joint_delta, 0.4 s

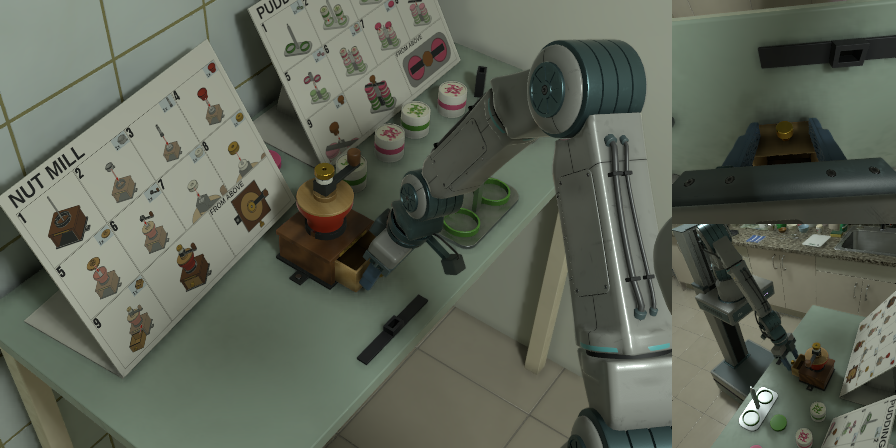R joints 36 43 19 112 -8 9 -26, 580 -153 35, 36 6 -93, -17 99 0, 58. Torso joints 545. Camera -113 550 1095, 54 -47 -70, -67 -74 -1

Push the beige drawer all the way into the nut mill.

R460528486427505534517500
